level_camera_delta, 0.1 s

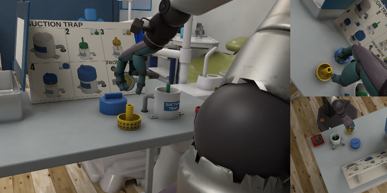R -28 199 736, 0 100 0, -77 0 63, 36, tips 15 21 124, 24 72 125, 6 72 125, -10 40 66, -21 39 60. Camera 312, 1 29 96, 100 -5 0

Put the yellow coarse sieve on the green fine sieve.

R499522499500500500500t500500500i500500500m500500500r500500499l500500500
